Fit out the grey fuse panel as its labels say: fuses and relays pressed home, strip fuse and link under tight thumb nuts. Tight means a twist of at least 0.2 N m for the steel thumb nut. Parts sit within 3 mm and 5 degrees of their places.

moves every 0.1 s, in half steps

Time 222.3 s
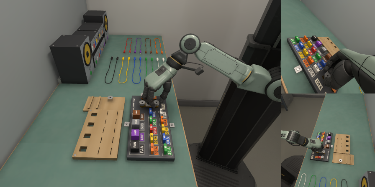C540 R522618377500600500407500463021t517535649i530574650m508576650r487548580e626583363

R528502536
R491504564t501501500
R456506565t500499500m498484496
R457504527m499484495
R479502472i498491498m500496499
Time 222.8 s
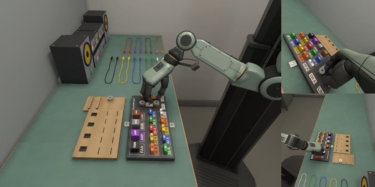C540 R519619386500600499407500462017t520538649i531576650m508572649r487548580e620582366

R514500443i500498499m500502500
R548500444
R548502484t507506500m500502501
R528502536i500501501m500498500
R490504563t500501500m500493498
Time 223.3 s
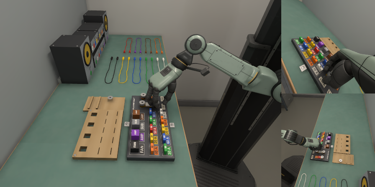C540 R525618379499600500408499462024t520538649i531574650m510588653r487548580e628583362

R456506565m498484496
R457506527i498496499m499484495
R478502474i498491498m500496499
R515500444i499497499m500502501
R548500444
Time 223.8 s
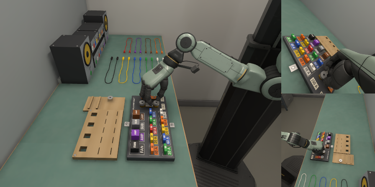C540 R519619381500600500407500463021t513533649i530573650m508572649r487548580e623582365

R547502483t507505500i500501500
R528502536m500498499
R490502563m500493497
R454506568m498485495
R456506528m498483495
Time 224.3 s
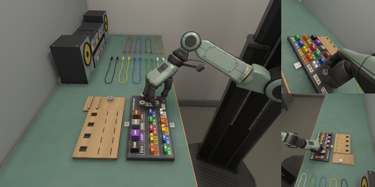C540 R521618385499600499408499462021t520538649i532580651m508576650r487548580e622582365

R478508474t499500500i499493499m499496499
R514500443i500498500m500502501
R548500444
R548500484t508506499i500501500
R528502536
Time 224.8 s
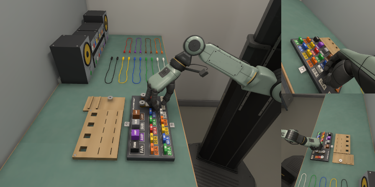C540 R525618377499600500407500462021t519537649i531574650m508581651r487548580e628583362

R490504563t501501500m500493498
R456506565m499484496
R457506527t499499500m499484495
R479504472i498492498m500497499
R515500444m500502501
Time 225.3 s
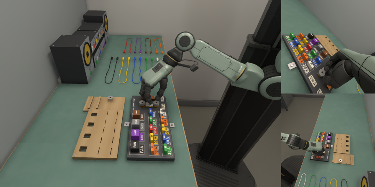C540 R518619383500600499407500463017t517536649i531574650m508571648r487548580e620582366

R548500444t502501500
R547502483t507506500i500501501m500502501
R528502536
R491502561t501501500i500501500m499494498
R458506562m497485496
